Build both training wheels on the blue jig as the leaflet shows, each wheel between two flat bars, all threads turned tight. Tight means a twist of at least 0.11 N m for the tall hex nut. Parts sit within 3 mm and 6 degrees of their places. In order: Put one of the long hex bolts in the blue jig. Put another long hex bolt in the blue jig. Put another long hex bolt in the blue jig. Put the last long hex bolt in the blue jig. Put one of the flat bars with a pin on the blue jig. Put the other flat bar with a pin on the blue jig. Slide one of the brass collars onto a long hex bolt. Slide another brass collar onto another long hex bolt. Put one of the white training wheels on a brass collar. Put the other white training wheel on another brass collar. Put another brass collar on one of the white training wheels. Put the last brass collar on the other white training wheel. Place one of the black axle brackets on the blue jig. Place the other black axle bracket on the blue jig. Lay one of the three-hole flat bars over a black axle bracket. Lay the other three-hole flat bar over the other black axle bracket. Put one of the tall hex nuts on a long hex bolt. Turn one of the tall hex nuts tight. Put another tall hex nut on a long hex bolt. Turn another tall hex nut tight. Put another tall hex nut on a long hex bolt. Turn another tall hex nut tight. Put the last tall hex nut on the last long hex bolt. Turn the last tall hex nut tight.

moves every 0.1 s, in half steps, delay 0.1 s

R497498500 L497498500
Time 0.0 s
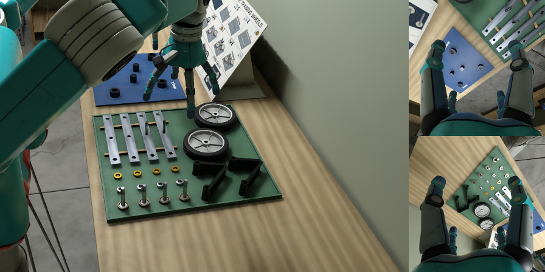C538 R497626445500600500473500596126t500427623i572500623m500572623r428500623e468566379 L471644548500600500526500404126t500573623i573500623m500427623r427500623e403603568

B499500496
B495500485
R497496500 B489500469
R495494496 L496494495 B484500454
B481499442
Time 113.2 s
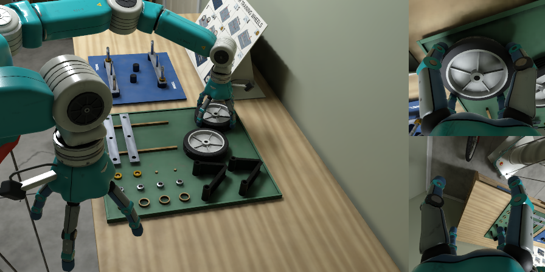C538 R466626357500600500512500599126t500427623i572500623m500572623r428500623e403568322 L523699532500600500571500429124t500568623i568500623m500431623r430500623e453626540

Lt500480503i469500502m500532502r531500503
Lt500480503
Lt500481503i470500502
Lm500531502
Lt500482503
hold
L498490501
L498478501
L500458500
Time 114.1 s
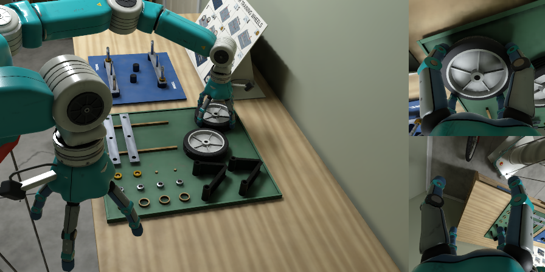C538 R466626357500600500512500599126t500427623i572500623m500572623r428500623e403568322 L523698532500600500570500429120t500567624i566500624m500434624r433500624e453625540

L499440498
L496428501
L491426504e490458510
L474434519500498500500
L450444537500496500500
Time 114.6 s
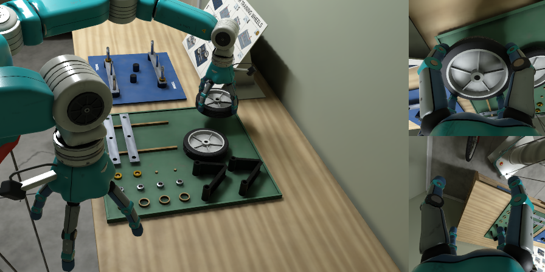C538 R466626357500600500512500599126t500427623i572500623m500572623r428500623e403568322 L523684532500600500571499429120t500567624i566500624m500434624r433500624e451618542

L429456555500494500500
L417466562500492500500
L413476565500492500500
L412484566500494500500
L410488567498494501500
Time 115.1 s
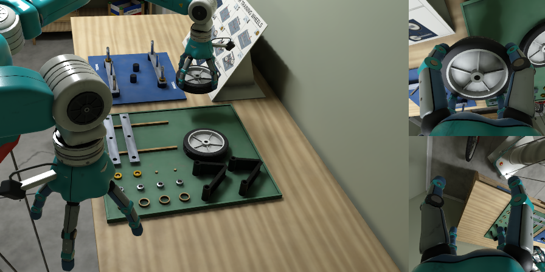C538 R466625357500600500512500599126t500427623i572500623m500572623r428500623e403568322 L505674546501600500574499433120t500567624i566500624m500434624r433500624e433609558

L410488567498492501500
L412490566501492502500
L410494567501492502500
L412496566500494500500
L410496567500494500500
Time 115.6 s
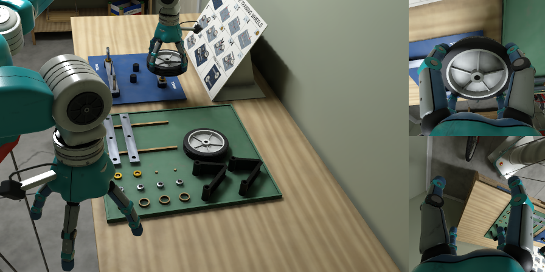C538 R466626357500600500512500599126t500427623i572500623m500572623r428500623e403568322 L481672564500600500579500438120t500567624i566500624m500434624r433500624e410604569

L410496567498492501500
L410496567498492501500e422494506
L410496567500492500500
L412496566500494500500i469501502r529501503
L410496567501494502500
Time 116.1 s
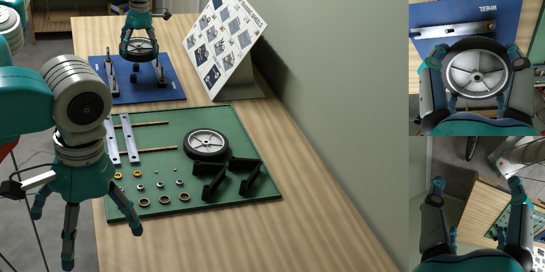C538 R466626357500600500512500599126t500427623i572500623m500572623r428500623e403568322 L458672582501600500583499444120t500567624i566500624m500434624r433500624e388601571

L411496569501492502500
L418500564500492500500i469501502r529501503
L425508556500494500500i469501502r529501503
L447516540500496500500i469501502r529501503e475506496
L471526522i469501502r529501503
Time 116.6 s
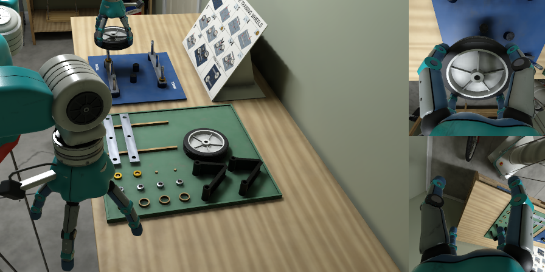C538 R466625357500600500512500599126t500427623i572500623m500572623r428500623e403568322 L435673600500600500586500449120t500567624i566500624m500434624r433500624e373598568

L489524508i469501502r529501503
Li469501502r529501503
L499500498i469501502r529502503
Li469501502r529502503
Li469502502r529502503
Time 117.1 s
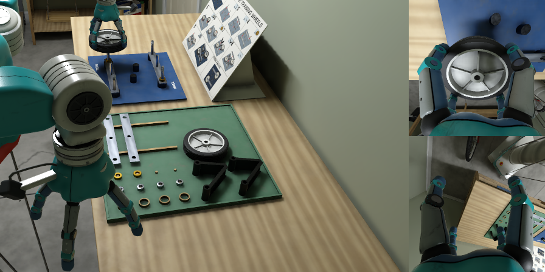C538 R466625357500600500512500599126t500427623i572500623m500572623r428500623e403569322 L431678602500600500586500450120t500567624i566500624m500434624r433500624e372600569

Li469502502r529502503
Li469502502r529502503
Li469502502r529502503
Li469502502r529502503
Li469502502r529502503
Li469502502r529502503
L498500501i469502502r529502503
L497504500i469502502r529502503
L497508500i469502502r529502503
L497508500i469502502r529502503
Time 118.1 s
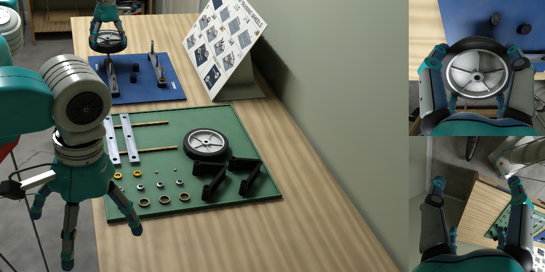C538 R466625357500600500512500599126t500427623i572500623m500572623r428500623e403569322 L431679602500600500586500450120t500567624i566500624m500434624r433500624e372600569

L497508500i469502502r529502503
L497506500i469502502r529502503
L500504500i469502502r529502503
Li469502502r529502503
Li469502502r529502503
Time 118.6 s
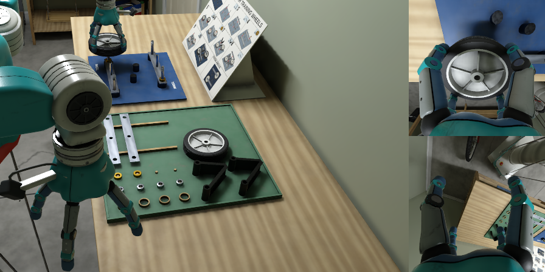C538 R466625357500600500512500599126t500427623i572500623m500572623r428500623e403569322 L431681602500600500586500450120t500567624i566500624m500434624r433500624e373600569

Li469502502r529502503
Li469502502r529502503
L498506501i469502502r529502503
L498520501t500483503i469502502r529502503
L500532500i469502502r529502503
L500538500i469502502r529502503
L499534498i469502502r529503503
